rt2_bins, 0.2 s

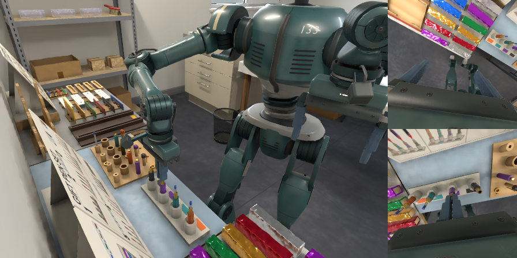R 458 -158 891, 0 0 -100, -27 -96 0, 4. L 371 200 1101, 0 0 -100, 0 -100 0, 110. Base. Camera 837 224 1355, -70 -51 -51, -60 80 2

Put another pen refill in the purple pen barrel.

0 128 128 128 128 128 128 217 128 128 128 128 128 128 0 128 128 128
